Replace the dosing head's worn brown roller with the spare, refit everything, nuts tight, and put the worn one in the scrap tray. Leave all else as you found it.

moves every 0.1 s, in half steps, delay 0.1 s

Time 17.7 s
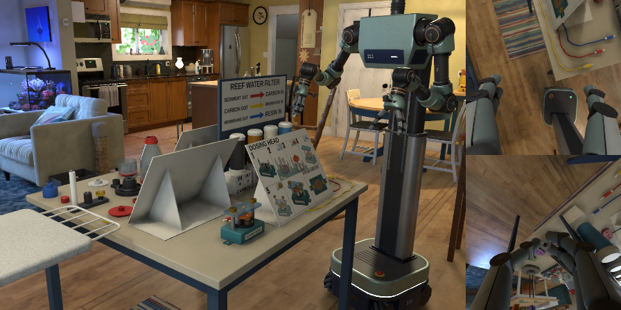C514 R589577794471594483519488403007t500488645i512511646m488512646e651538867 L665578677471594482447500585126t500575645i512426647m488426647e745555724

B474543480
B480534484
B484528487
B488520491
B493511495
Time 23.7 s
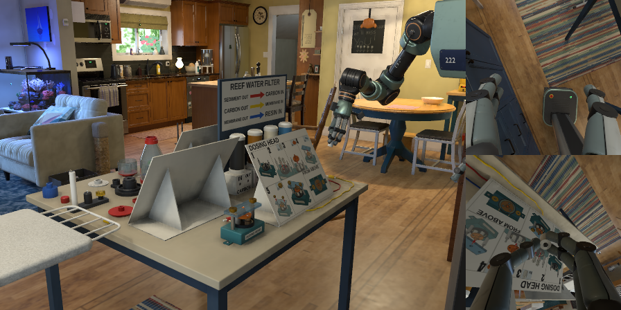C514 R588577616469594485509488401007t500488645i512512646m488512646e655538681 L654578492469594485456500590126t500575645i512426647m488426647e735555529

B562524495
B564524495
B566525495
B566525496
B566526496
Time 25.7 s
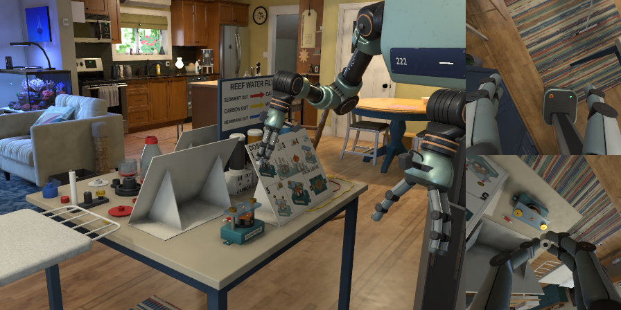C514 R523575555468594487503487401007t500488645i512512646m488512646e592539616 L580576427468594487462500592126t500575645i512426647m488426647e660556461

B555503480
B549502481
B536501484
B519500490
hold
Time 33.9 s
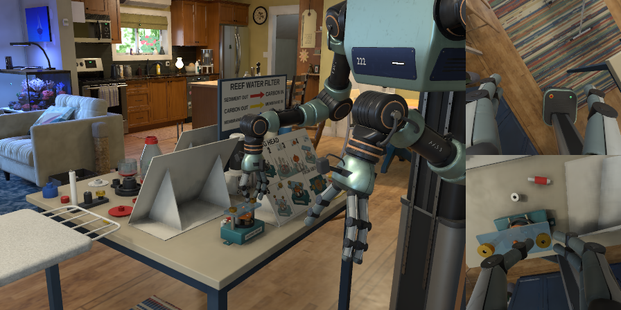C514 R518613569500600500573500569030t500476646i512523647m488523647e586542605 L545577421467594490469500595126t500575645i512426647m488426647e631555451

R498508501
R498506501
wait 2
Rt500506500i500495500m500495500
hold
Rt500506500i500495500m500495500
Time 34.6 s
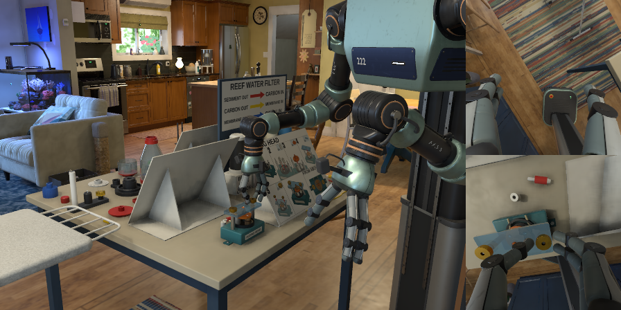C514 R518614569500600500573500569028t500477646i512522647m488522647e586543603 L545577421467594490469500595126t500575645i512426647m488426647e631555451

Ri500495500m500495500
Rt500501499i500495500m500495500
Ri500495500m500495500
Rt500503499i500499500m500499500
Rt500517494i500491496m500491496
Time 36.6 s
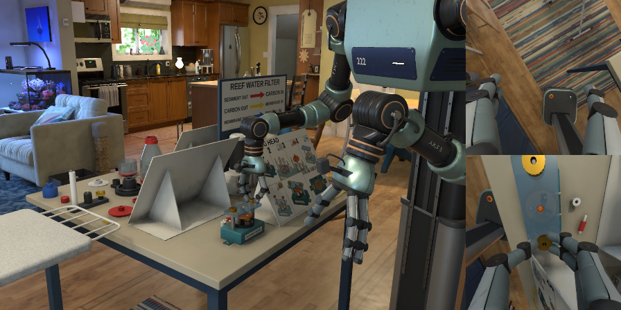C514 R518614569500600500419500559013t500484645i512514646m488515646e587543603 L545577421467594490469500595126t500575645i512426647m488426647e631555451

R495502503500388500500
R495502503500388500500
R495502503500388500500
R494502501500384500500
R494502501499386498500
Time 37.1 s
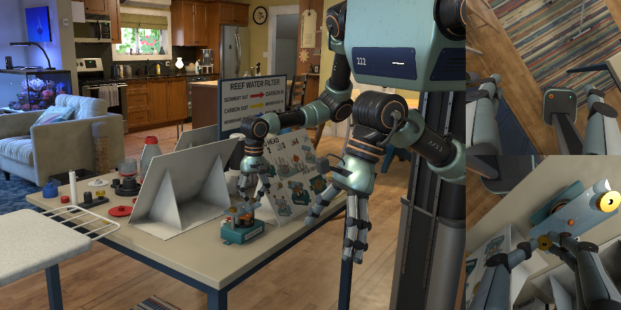C514 R519614569500600500409500459013t500484645i512514646m488515646e587543603 L545577421467594490469500595126t500575645i512426647m488426647e631555451

R494502501499388498500
R494502501498388501500
R495502498498388501500
R495502498500388500500
R495502498500390500500
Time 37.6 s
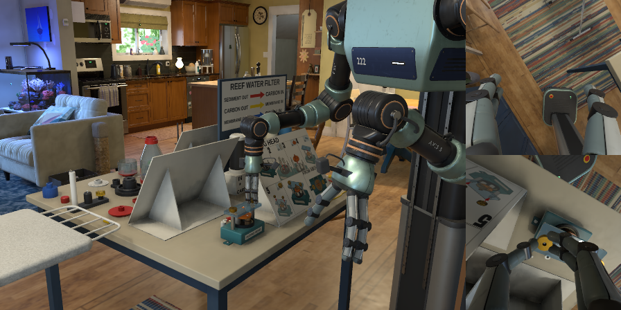C514 R518614570500600500493500400013t500484645i512514646m488515646e587543604 L545577421467594490469500595126t500575645i512426647m488426647e631555451

R496502497500386500500
R496502497499388498500
R497502499499388498500
R499502498498388501500
R499502498498386501500
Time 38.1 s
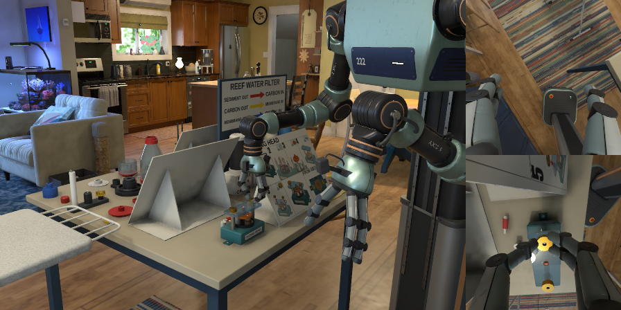C514 R518614570501600500583500444013t500484645i512514646m488515646e586543603 L545577421467594490469500595126t500575645i512426647m488426647e631555451

R499502498500386500500
R500502500500406500500
R500502500500446500500
hold
hold
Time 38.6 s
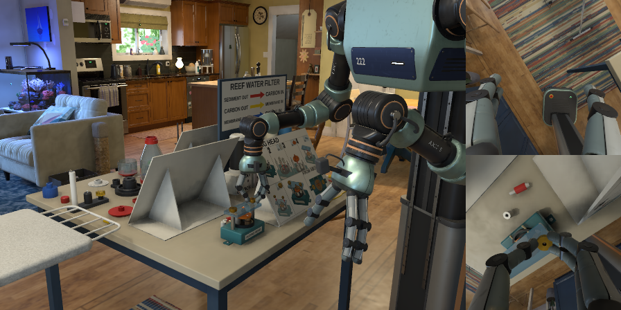C514 R518614569500600500596500528013t500484645i512514646m488515646e586543603 L545577421467594490469500595126t500575645i512426647m488426647e631555451

R500502500499504498500t500529484i500479490m500477489
R500502500499516498500t500513495i500491497m500490496
R500502500500554500500t500499500i500501500m500501500
R500502500500592500500t500498500i500502500m500502500
R500504500500610500500t500498500i500503500m500503500
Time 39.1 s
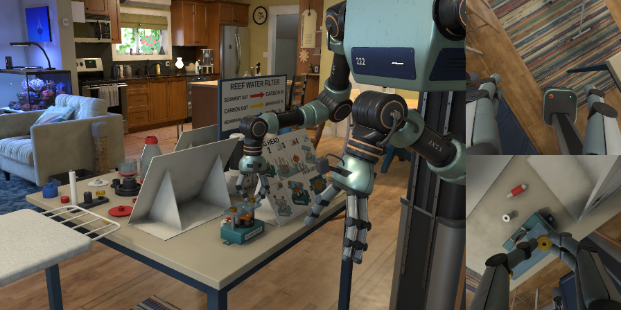C514 R518614569500600500599500510016t500483645i512515646m488515646e586543603 L545577421467594490469500595126t500575645i512426647m488426647e631555451

R498504501500614500500t500498500i500503500m500504500
R498504501500612500500t500496499i500506500m500505500
R497504504501612497500t500496499
R497504504499612498500m500503500
R496504502500612500500t500499500
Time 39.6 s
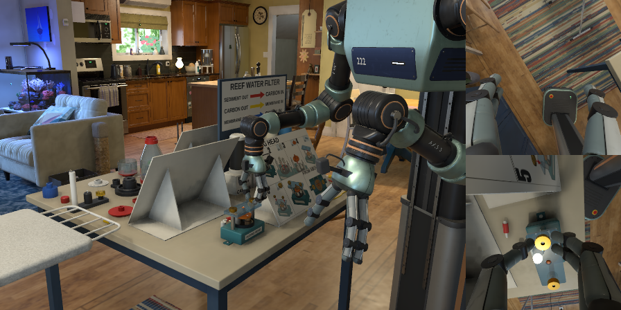C514 R518614569501600500550500413028t500476645i512521646m488521646e586543604 L545577421467594490469500595126t500575645i512426647m488426647e631555451

R498504501500614500500
R497504499500612500500
R496504502502612499500
R496504502502612499500
R496504502500614500500
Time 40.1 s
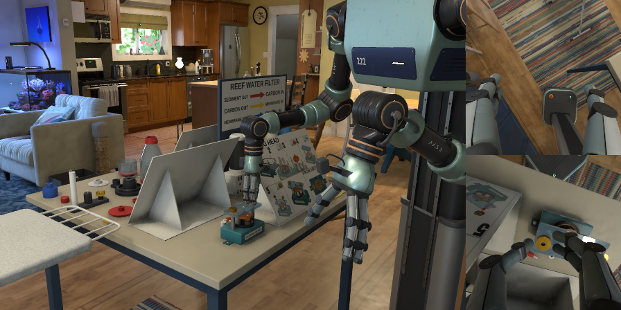C514 R518614569500600500458500409029t500476645i512522646m488522646e587543603 L545577421467594490469500595126t500575645i512426647m488426647e631555451

R498504501500614500500
R498504501500612500500
R498504501500610500500
R496504502500614500500
R496504502500614500500
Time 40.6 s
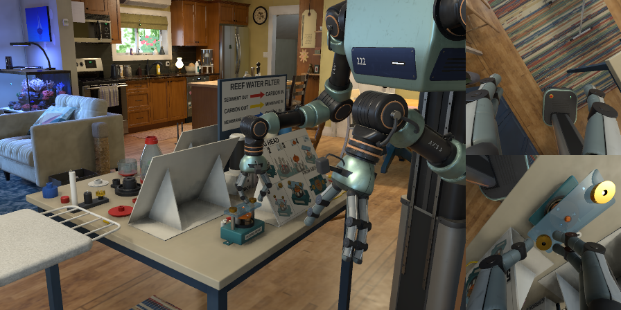C514 R518614569500600500400500492029t500476645i512522646m488522646e587543603 L545577421467594490469500595126t500575645i512426647m488426647e631555451

R496504502500612500500
R498504501500612500500
R498504501500612500500
R498504501500612500500
R498504501500608500500
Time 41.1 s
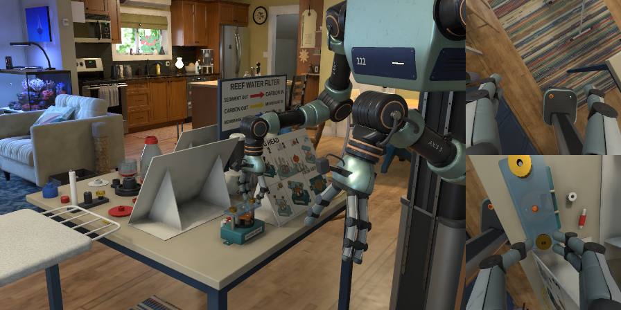C514 R518614569500600500454500589029t500476645i512522646m488522646e587543604 L545577421467594490469500595126t500575645i512426647m488426647e631555451

R496504502500570500500
hold
hold
hold
Rt500504500i500496500m500495500
hold
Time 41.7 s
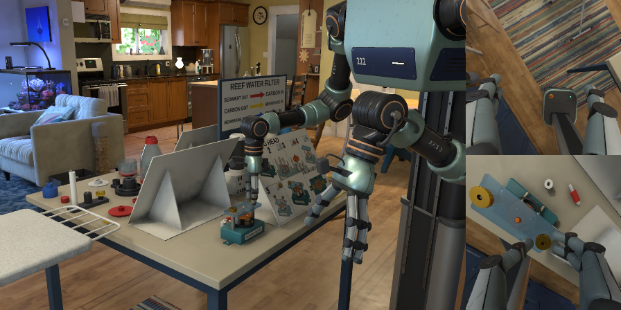C514 R518614569500600500494500600029t500476645i512522646m488522646e587543604 L545577421467594490469500595126t500575645i512426647m488426647e631555451

Ri500496500
Rt500504500i500496500m500495500
Rt500499500i500496500m500495500
Ri500496500
Rt500498500i500499500m500495500
Rt500505499i500497499m500497499
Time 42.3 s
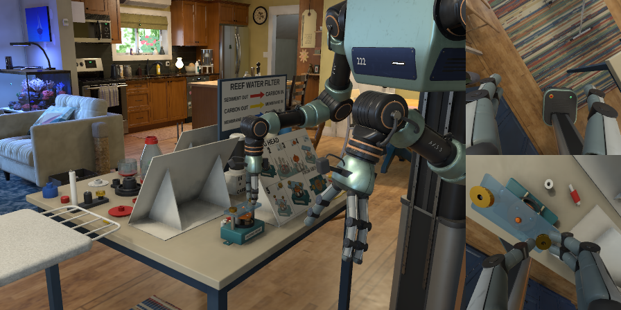C514 R518614569500600500493500600020t500478645i512516647m488515647e587543604 L545577421467594490469500595126t500575645i512426647m488426647e631555451

Rt500511497i500493497m500493497
Rt500514496i500491497m500492496
R498504501499480498500t500510497i500493498m500493497
R498502501499434498500i500493498
R496502502500400500500i500492497
R496504502500388500500
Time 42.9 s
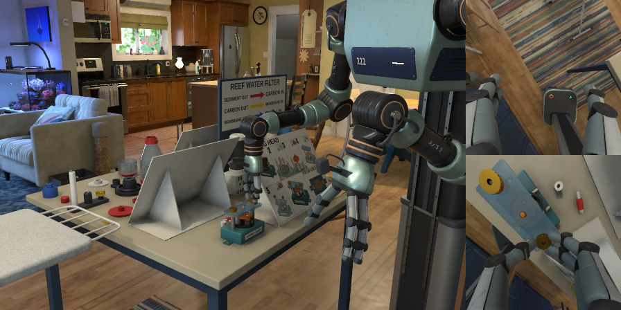C514 R518614569501600500453500588016t500481645i512515646m488513646e587543604 L545577421467594490469500595126t500575645i512426647m488426647e631555451

R498502501500386500500t500511496i500490497m500491497
R498502501500388500500t500513495i500490496m500490496
R498504501500388500500t500514495i500489496m500489496
R498504501499388498500
R498502501499388498500t500513495
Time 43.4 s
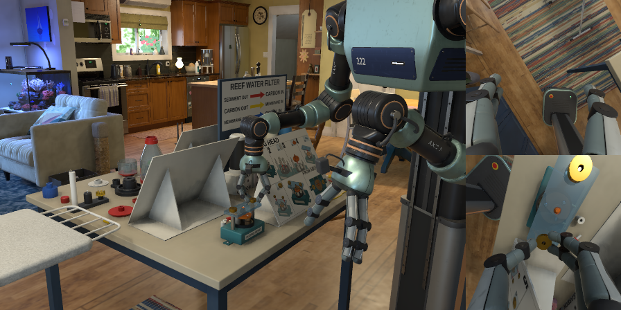C514 R518614569500600500401500511015t500482645i512515646m488513646e587543603 L545577421467594490469500595126t500575645i512426647m488426647e631555451

R497502499497388499500i500488496
R497504499498388501500
R498502501500386500500
R500502500500386500500
R500504500499386498500
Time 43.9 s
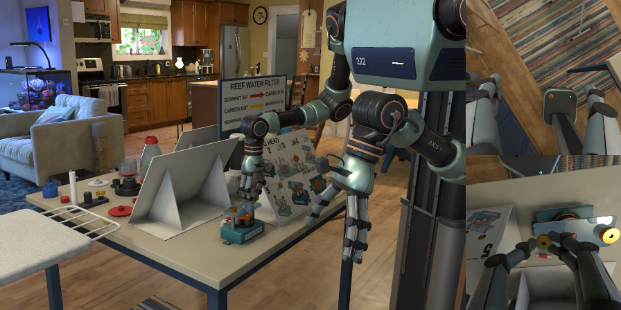C514 R518614569500600500442500419015t500482645i512515646m488514646e587543604 L545577421467594490469500595126t500575645i512426647m488426647e631555451

R500502500499388498500
R498502501500386500500
R500504500500388500500
R500504500500388500500
R498502501499388498500
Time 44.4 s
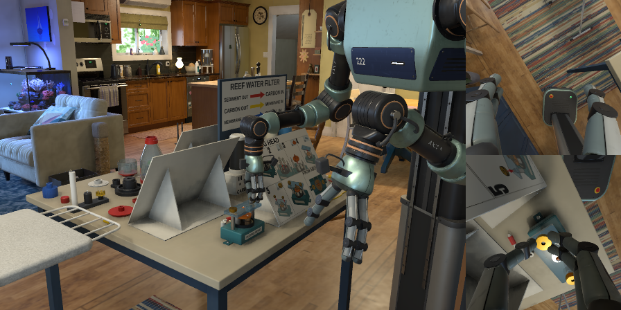C514 R518614569500600500544500410015t500481645i512514646m488513646e587543604 L545577421467594490469500595126t500575645i512426647m488426647e631555451

R499502503499388498500
R499504503500388500500
R499504503500386500500
R499502503500384500500
R499502503500404500500
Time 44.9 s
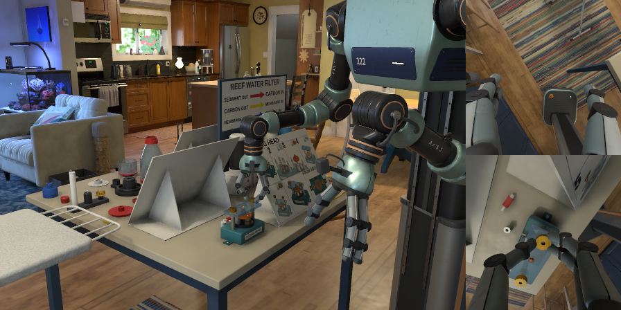C514 R518614569500600500600500505015t500481645i512514646m488513646e586543604 L545577421467594490469500595126t500575645i512426647m488426647e631555451

R499504503500446500500
hold
hold
R499502503500504500500t500512495i500492497m500492497
R499502503500516500500t500505498i500496499m500497499
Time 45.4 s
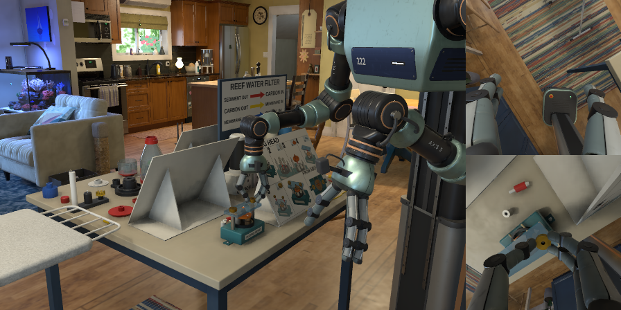C514 R518614569500600500596500527016t500481645i512514646m488512646e587542604 L545577421467594490469500595126t500575645i512426647m488426647e631555451

R497504504500554500500t500499500i500501500m500501500
R496504502502592499500t500499500i500502500m500502500
R496504502502608499500t500497500i500504500m500503500
R496504502500612500500t500497500i500505500m500503500
R496504502500612500500t500496500i500506500m500507500
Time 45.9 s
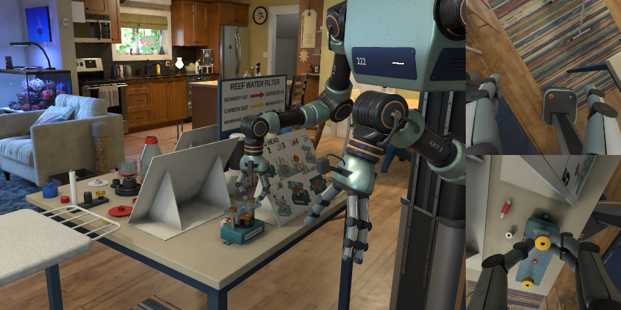C514 R518614569500600500587500451023t500477645i512517646m488516647e587543604 L545577421467594490469500595126t500575645i512426647m488426647e631555451

R496504502500614500500t500498500i500505500
R496504502500612500500t500501500
R498504501500614500500t500501500
R498504501500610500500
R496504502500612500500
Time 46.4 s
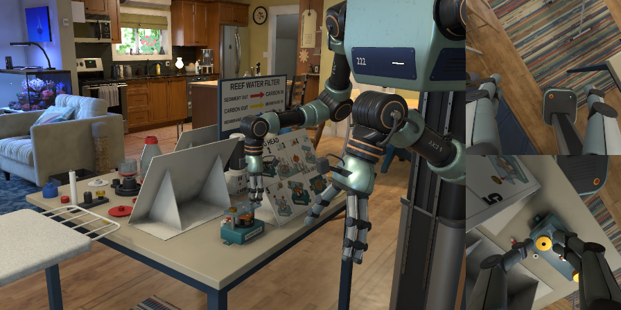C514 R519614569500600500498500400029t500476645i512522646m488522647e587543604 L545577421467594490469500595126t500575645i512426647m488426647e631555451

R496504502500612500500
R496504502500612500500
R496504502500612500500
R496504502500610500500
R496502500500612500500
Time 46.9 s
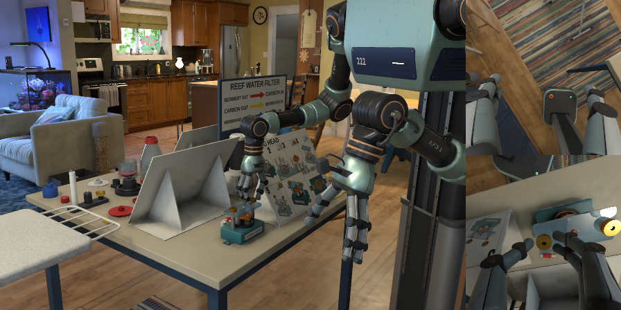C514 R518614569500600500418500443029t500476645i512522646m488522647e586543604 L545577421467594490469500595126t500575645i512426647m488426647e631555451

R497502499500612500500
R498504501500612500500
R499506503500614500500
R496504502500612500500
R496504502500614500500
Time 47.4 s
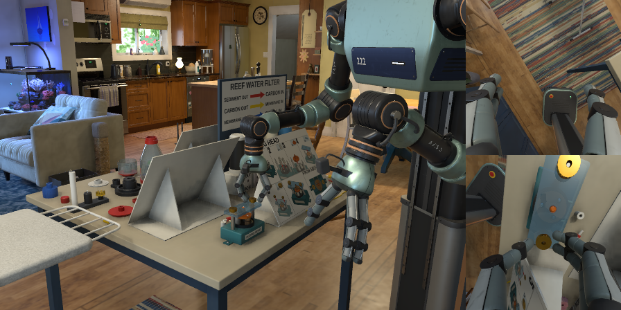C514 R518614569500600500415500553029t500476645i512522646m488522647e586543604 L545577421467594490469500595126t500575645i512426647m488426647e631555451

R496504502500612500500
R496504502500610500500
R496504502500610500500
R496504502500614500500
R498504501500610500500
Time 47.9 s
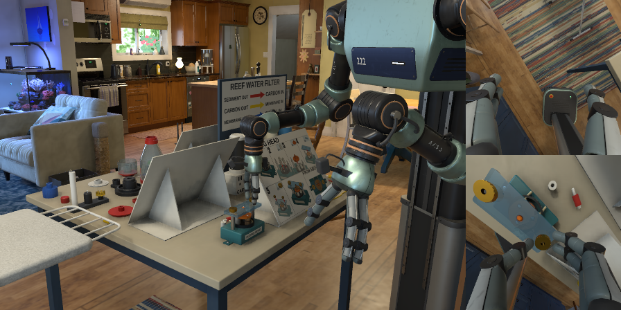C514 R518614569500600500495500600029t500476645i512522646m488522647e586542604 L545577421467594490469500595126t500575645i512426647m488426647e631555451

R498504501500574500500
R496504502499528498500
hold
hold
Rt500502500i500498500m500497500
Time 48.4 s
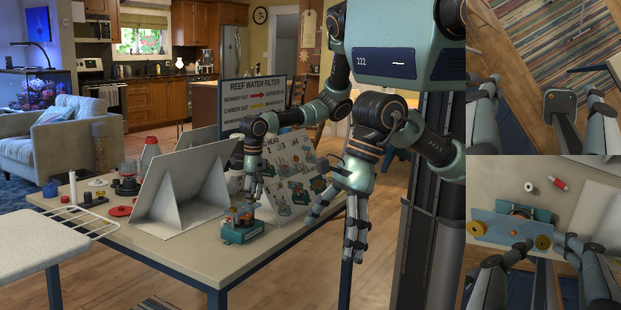C514 R518614569501600500538500593029t500476645i512522646m488522647e586542604 L545577421467594490469500595126t500575645i512426647m488426647e631555451

Rt500505500i500495500m500495500
Rm500495500
Rt500505500i500495500m500495500
R498504501t500499500i500495500m500495500
Ri500495500m500495500
Ri500495500m500497500
